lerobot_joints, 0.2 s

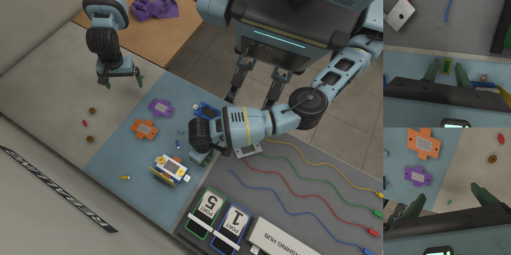R joints -5 116 29 101 109 -77 -6, 477 -454 151, 1 0 -100, 48 -88 0, 110. L joints 117 -14 -104 47 -91 87 -41, 569 -65 14, 5 20 -98, 98 -22 0, 40. Torso joints 355. Base. Camera 793 -17 811, -37 -18 -91, -43 90 -1
{"right_j1.pos": -5.2, "right_j2.pos": 115.8, "right_j3.pos": 29.2, "right_j4.pos": 100.9, "right_j5.pos": 108.9, "right_j6.pos": -77.0, "right_j7.pos": -5.6, "right_grip.pos": 100, "left_j1.pos": 117.3, "left_j2.pos": -14.0, "left_j3.pos": -104.2, "left_j4.pos": 47.4, "left_j5.pos": -91.3, "left_j6.pos": 86.8, "left_j7.pos": -40.5, "left_grip.pos": 37, "t1.pos": 355.2, "forward.pos": 0.0, "left.pos": 0.0, "turn_left.pos": 0.0}

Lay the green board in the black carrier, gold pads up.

{"right_j1.pos": -5.3, "right_j2.pos": 115.9, "right_j3.pos": 29.2, "right_j4.pos": 100.8, "right_j5.pos": 108.9, "right_j6.pos": -77.0, "right_j7.pos": -5.7, "right_grip.pos": 100, "left_j1.pos": 117.2, "left_j2.pos": -14.1, "left_j3.pos": -104.2, "left_j4.pos": 47.2, "left_j5.pos": -91.3, "left_j6.pos": 86.7, "left_j7.pos": -40.6, "left_grip.pos": 16, "t1.pos": 355.2, "forward.pos": 0.0, "left.pos": 0.0, "turn_left.pos": 0.0}
